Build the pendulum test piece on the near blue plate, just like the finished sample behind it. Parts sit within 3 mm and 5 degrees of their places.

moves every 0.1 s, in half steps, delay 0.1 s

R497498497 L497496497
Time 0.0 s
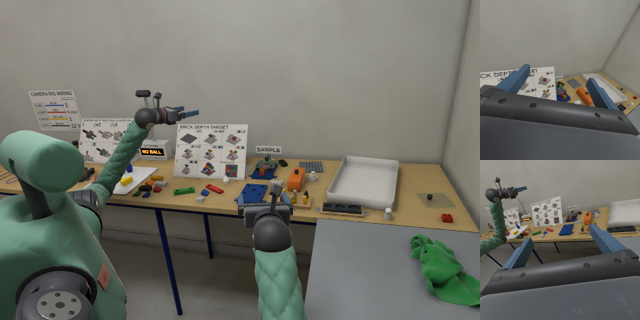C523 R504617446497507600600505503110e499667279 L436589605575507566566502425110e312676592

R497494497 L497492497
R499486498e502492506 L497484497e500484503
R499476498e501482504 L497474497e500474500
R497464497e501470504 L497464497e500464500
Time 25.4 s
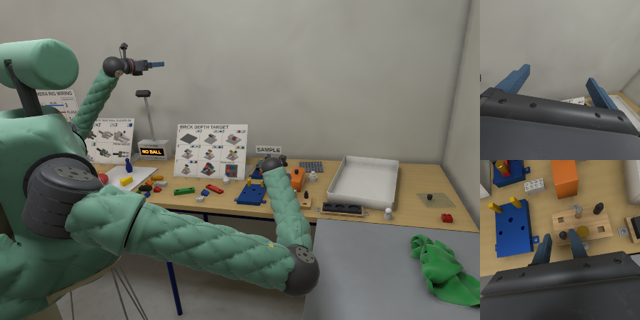C523 R530676558519576562596500471034e518643398 L395539645562507578578502437110e276626611

hold
hold
hold
R502514504
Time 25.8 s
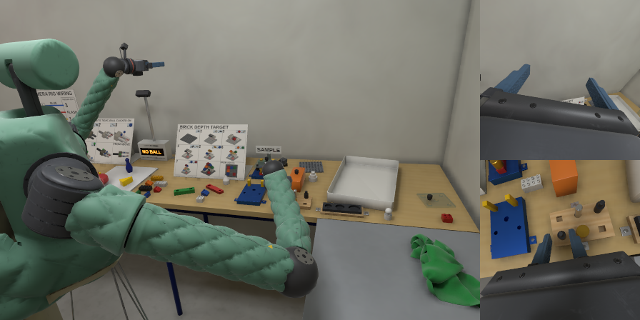C523 R530677559519576562596500470034e517644398 L395539645562507578578502437110e276626612

R504532511e494512522
R502536512e494512522
R503528510
R502524508
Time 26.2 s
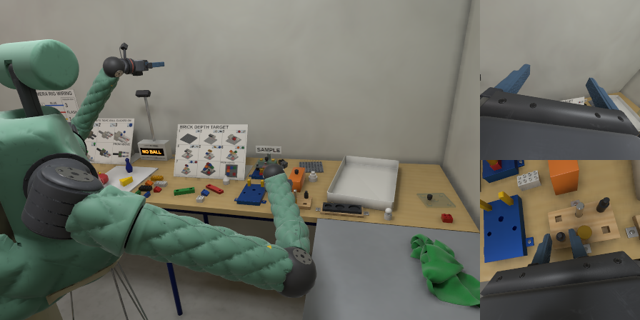C523 R531683561519576562596500470034e516646400 L395539645562507578578502437110e276626612

R501522506
hold
R499500498
hold
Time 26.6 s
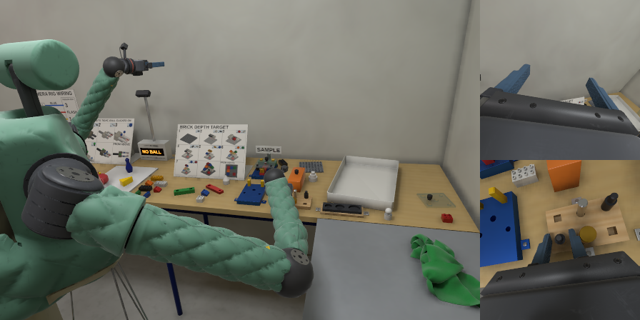C523 R531687563519576562596500470034e515647402 L395539645562507578578502437110e276626612

R499498498502500499466
hold
hold
hold
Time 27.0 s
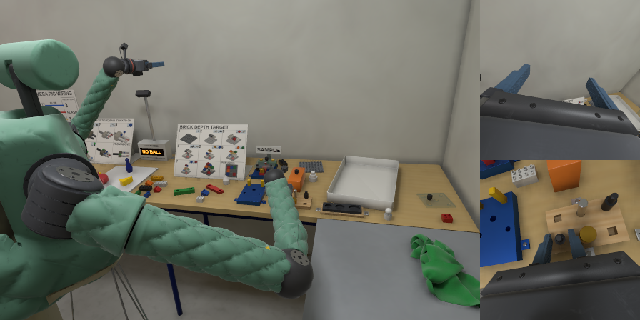C523 R531688563520575563596500470019e515648402 L395539645562507578578502437110e276626612

hold
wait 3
R500478496
R498456496
R497432499
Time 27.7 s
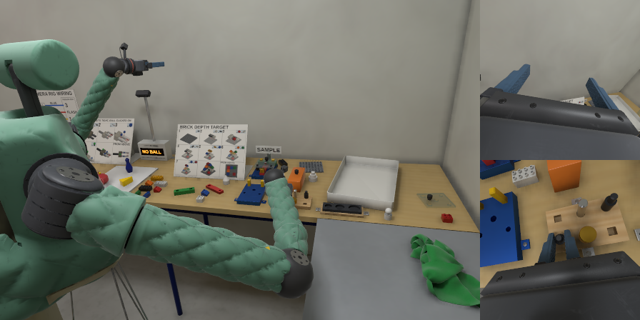C523 R531685563520575563596500470018e516646401 L395539645562507578578502437110e276626612

R490424503
R461436521
R431460540e497494557
R413480553e489504570
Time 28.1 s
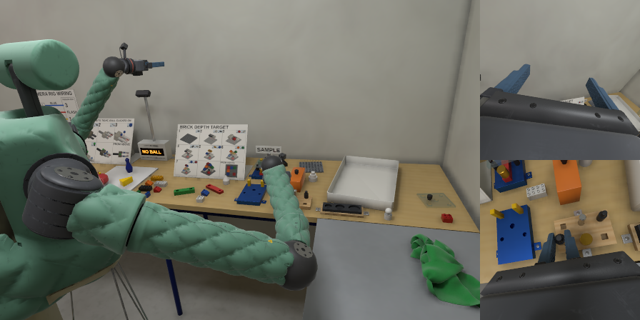C523 R526672566520575563596500471018e518642407 L395539645562507578578502437110e276626612

R409490555e483512573
R405496555
R406496554
R410494552501500502500
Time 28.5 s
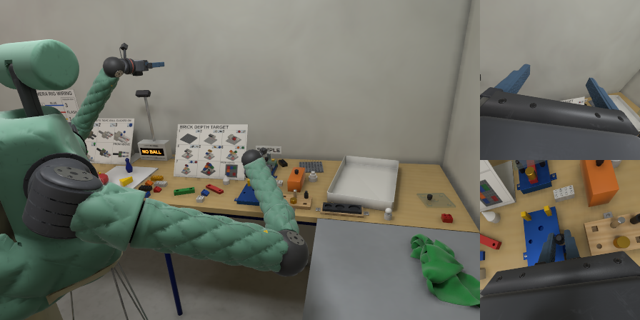C523 R506670578520575563596500470018e514645421 L395539646562507578578502437110e276626612

R415498549
R435516536
R459536520
R482540508
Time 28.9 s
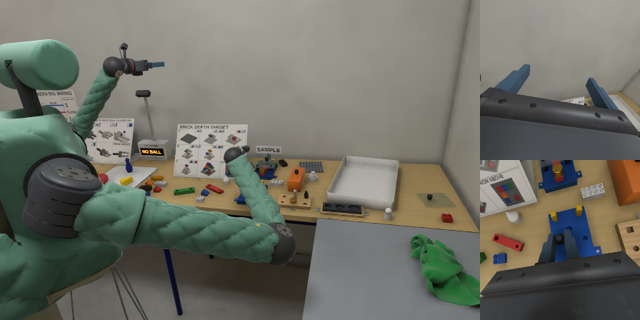C523 R490673588519576563595500470018e508650432 L395539645562507578578502437110e276625612

R494534501
R498524496
R498514496
R499508498
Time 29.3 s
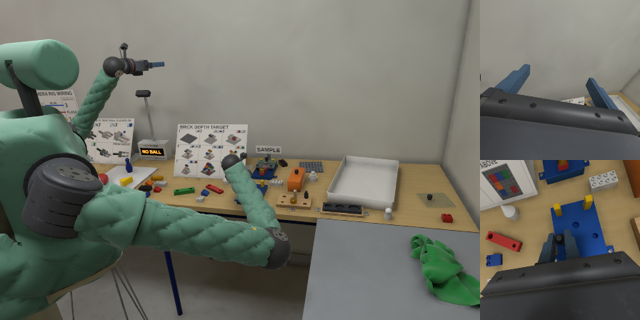C523 R489680589519575563596500470018e506653431 L395539645562507578578502437110e276625612

R499508498e498496508
Re499496510
R501500497
hold
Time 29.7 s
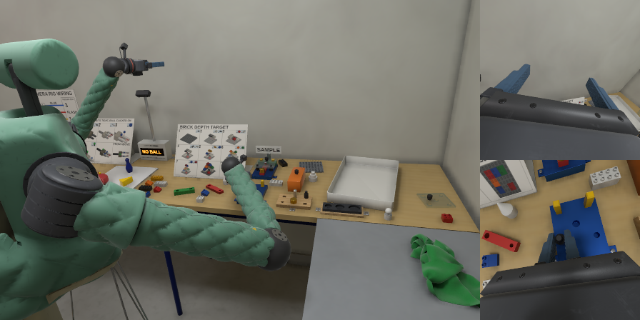C523 R489682589519575563596500470018e506653431 L395539645562507578578502437110e276626612

hold
hold
R499500498499500498500
R499504498
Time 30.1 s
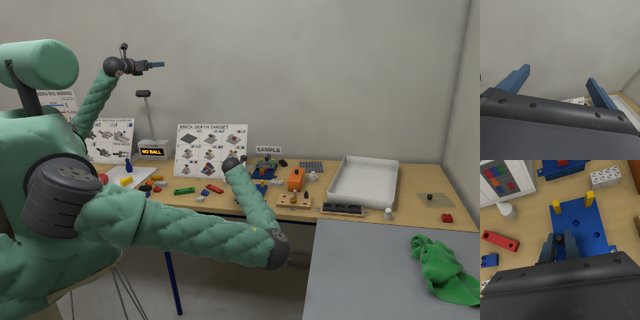C523 R489683589519575563596500470018e506653431 L395539645562507578578502437110e276625612

R499506498
R499504498
R499504498
R499506498
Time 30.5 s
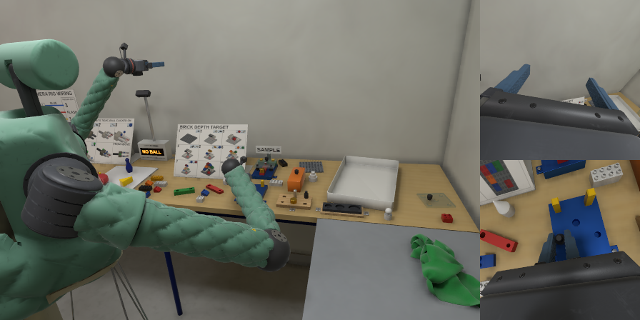C523 R489685589520576562596500470018e506653431 L395539645562507578578502437110e276625612

R498506496
R498506496
R499506498
R499506498
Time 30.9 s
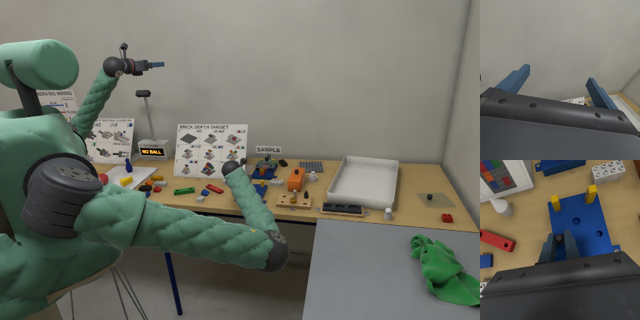C523 R489687589520576562596500470018e505654431 L395539645562507578578502437110e276625612

hold
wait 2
R500496496500500500515
R500496496500500500513
hold
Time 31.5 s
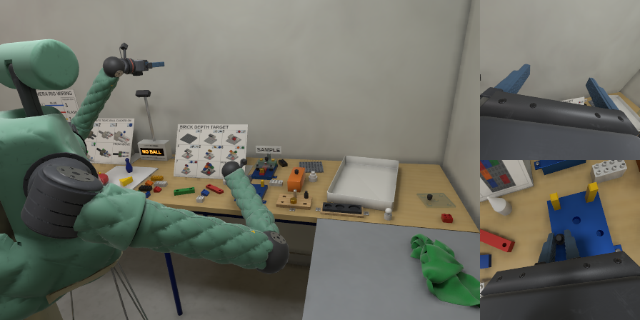C523 R489687589520576562596500470020e505655431 L395539645562507578578502437110e276625612

hold
hold
R499498498
R497484495
R495458487
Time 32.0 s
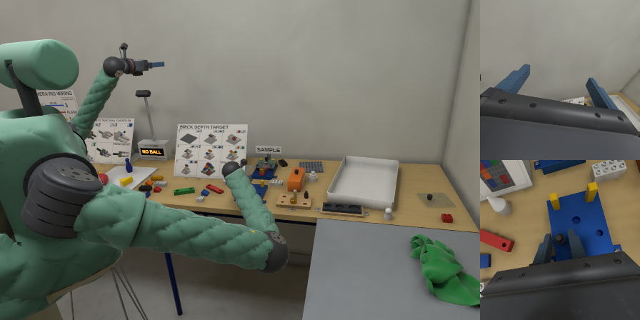C523 R489687589520576562596500470031e505654431 L395539645562507578578502437110e276625612

R510438476
R535434465
R564446458
R585468460
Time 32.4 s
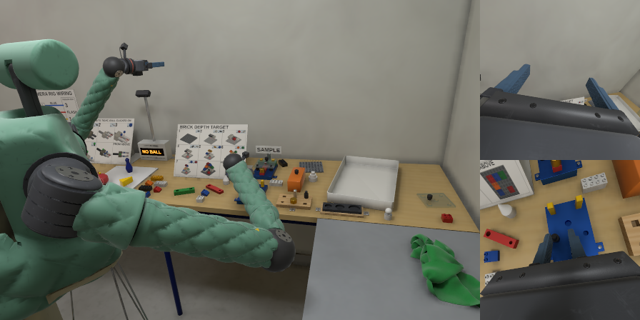C523 R496674582520576562595499470031e511649425 L395539645562507578578502437110e276625612

R596486463502500499500e525472459
R601490463
R601490463503500501505
R603488459
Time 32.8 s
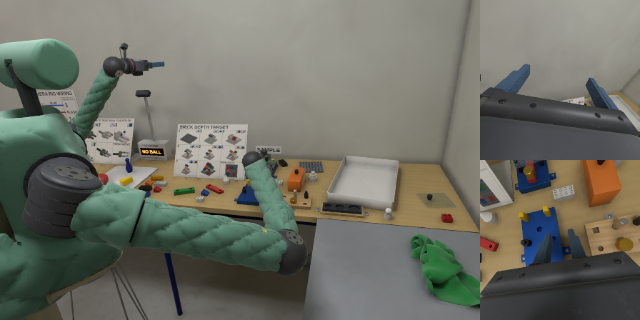C523 R517672575520575563596500470031e516643414 L395539645562507578578502437110e276626612

R603488459
R600488461502500499497
R601490463
R598490462
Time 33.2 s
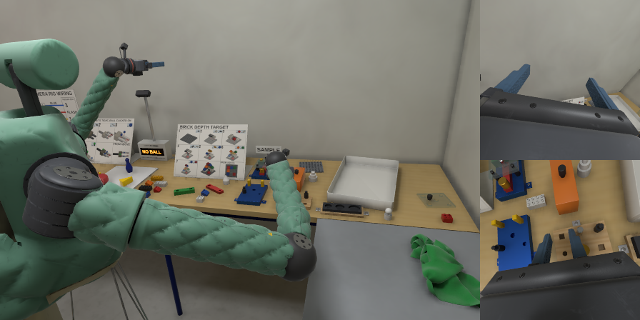C523 R540671567520574564596500470033e519639405 L395539645562507578578502437110e276626612

R584496470
R573506476
R552520490
R530532501
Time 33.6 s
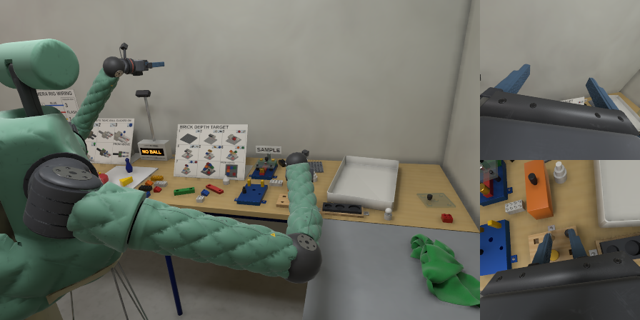C523 R556673562520574564596500470033e520637403 L395539645562507578578502437110e276626611

R512528505
R504512503
R501500497
Re501496511
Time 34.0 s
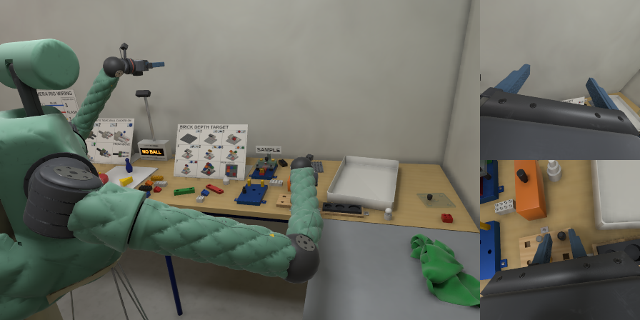C523 R558677563520574564596500470033e520638404 L395539645562507578578502437110e276626611

hold
hold
hold
R500514504
R503532510
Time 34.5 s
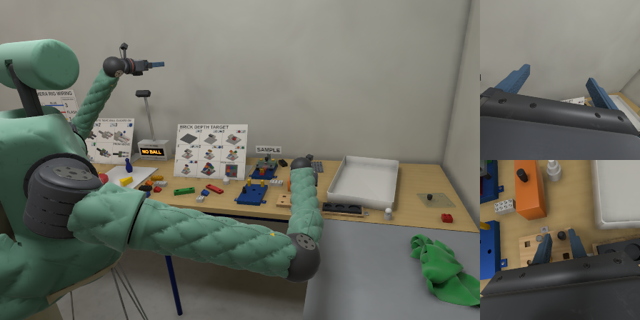C523 R558677563520574564595500470033e520638404 L395539645562507578578502437110e276626612

R501538511
R502530508
R501524506
R501518506
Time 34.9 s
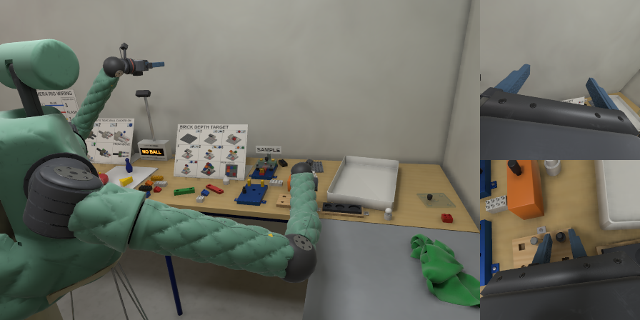C523 R558685566520574564596500470033e518641407 L395539645562507578578502437110e276626612

R501510502
hold
hold
R499496498500500500467
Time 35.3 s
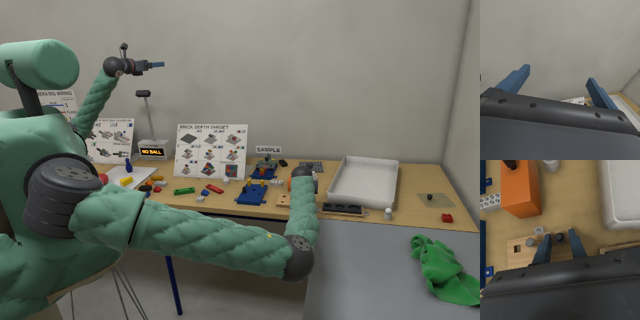C523 R559688567520574564596500470033e518642408 L395539645562507578578502437110e276626612

R499496498
hold
hold
hold
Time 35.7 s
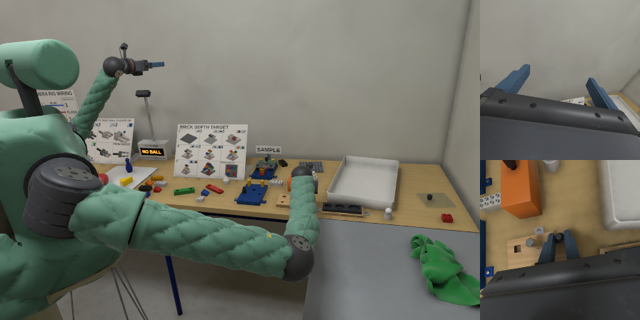C523 R559688567520574564596500470018e518642408 L395539645562507578578502437110e276626612

hold
R498476496
R498454496
R496432500
R485422502
R449436512
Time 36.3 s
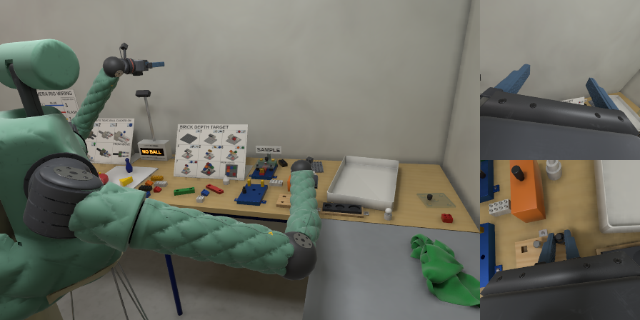C523 R558677567520574564595500470018e520637408 L395539645562507578578502437110e276626612

R417462523
R397486532
R392494532
R389496531e486518540
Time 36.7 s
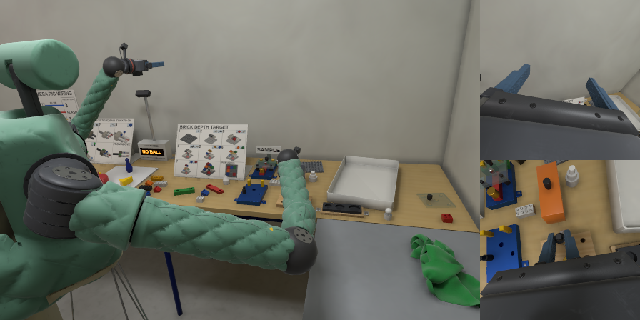C523 R540671573520574564595500470018e518639412 L395539645562507578578502437110e276626612

R394494531e485516543
R394496531e480520547
R401500527e479522546
R419514522e478524539
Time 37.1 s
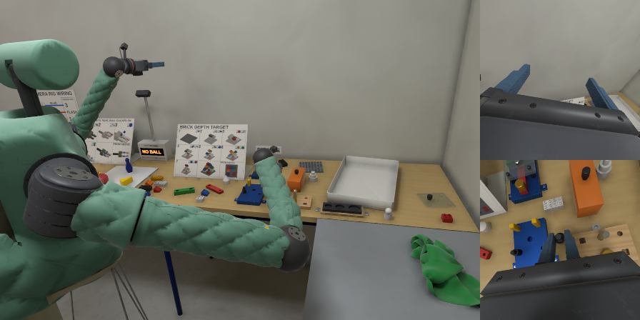C523 R517670580520574564595500470018e515643420 L395539645562507578578502437110e276626612

R442530516e478526530
R472538507503500501500e482524517
R491538500e486522508
R500528496
